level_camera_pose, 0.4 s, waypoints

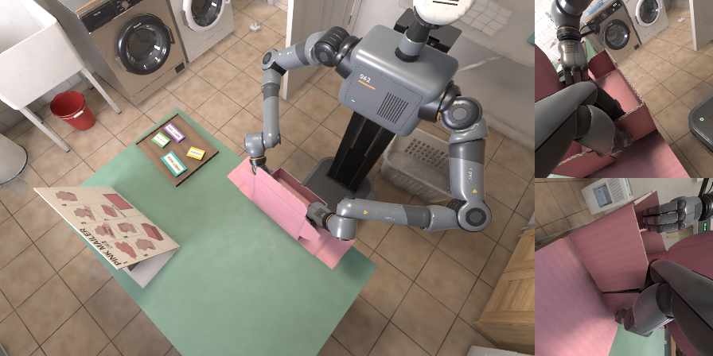R -41 1099 446, -38 82 -43, 74 -1 -67, 0, tips 15 39 122, 24 52 125, 6 53 124, -13 53 121. L 187 1079 344, 7 99 8, 70 1 -71, 0, tips 16 -39 123, 24 -52 123, 6 -52 124, -13 -52 121. Base. Camera 1124, -1 91 42, 100 1 0
R490775362462582457574499433000t500500500i500500500m500500500r500500500 L547770336507599508570501429000t500500500i500500500m500500500r500500500 B500500500

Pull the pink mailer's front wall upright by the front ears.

R490778362456575450574500433000t505527488i499482492m500493497r500498499 L546772335507600507570501429000t504472487i499513494m500509496r501506497
